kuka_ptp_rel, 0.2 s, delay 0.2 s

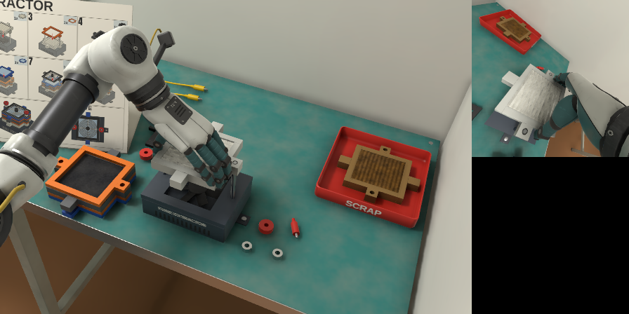R joints 13 19 92 -18 -100 83, 426 -453 136, 4 1 -100, 0 -100 -1, 96, tips 15 -18 120, 21 113 120, 4 112 123, -12 112 118, -28 104 102. Torso joints 451. Base. Camera -126 -735 733, 68 25 -69, 39 -92 6

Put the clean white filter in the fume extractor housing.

PTP_REL {A1 -0.52, A2 -1.08, A3 -4.03, A4 -0.97, A5 4.20, A6 1.72}
SET_thumb({thumb_x 0.0, thumb_y -1.5, thumb_z -0.2})
